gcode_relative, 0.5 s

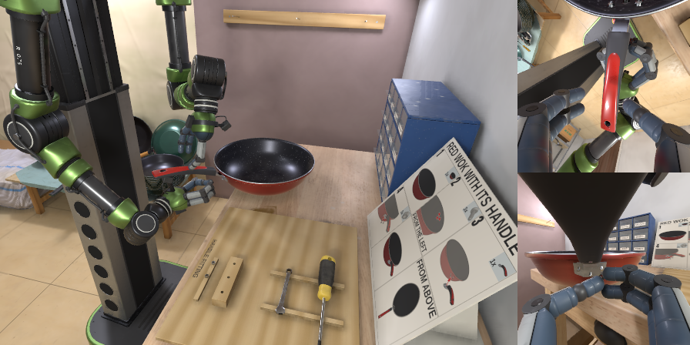R 302 -11 938, 70 67 24, 67 -74 9, 0, tips 0 -8 129, 12 7 130, -12 4 129. L 252 -50 1034, -43 0 -90, 68 -66 -32, 50, tips 0 34 145, 12 -33 146, -12 -33 146. Base. Camera 699 -742 1439, -29 82 -49, 94 34 2

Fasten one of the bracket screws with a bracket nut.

T2 G91 G1 X0.2 Y-0.7 Z23.3 A0.0 B-0.1 C0.8 S49.9
